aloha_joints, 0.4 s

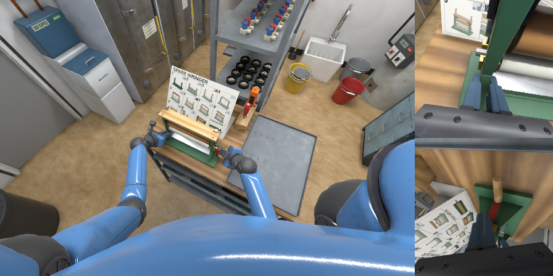R joints -4 -20 112 12 -48 -62, 459 -155 965, 68 21 -71, -68 53 -50, 0. L joints 3 14 66 43 -47 118, 642 133 923, 61 -46 -64, -61 -79 0, 16. Torso joints 838. Base. Camera 95 -15 1748, 50 -8 -86, -16 -99 0
[0.053, 0.240, 1.152, 0.755, -0.813, 2.065, 0.17, -0.073, -0.348, 1.955, 0.210, -0.846, -1.084, 0.00, 0.838, 0.000, 0.000, 0.000]

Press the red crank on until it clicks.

[0.052, 0.233, 1.167, 0.751, -0.820, 2.070, 0.00, -0.016, -0.372, 1.963, 0.290, -0.834, -1.181, 0.00, 0.838, 0.000, 0.001, 0.001]
